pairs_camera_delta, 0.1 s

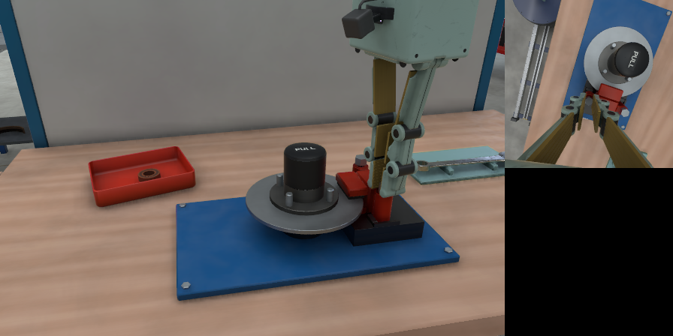R 182 10 563, 3 90 44, -33 -41 85, 15. Camera 372, -3 -90 -44

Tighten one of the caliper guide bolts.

position x=+0 y=+0 z=+0 rotation rx=+0.5 ry=+18.4 rz=+9.1 grip=-15
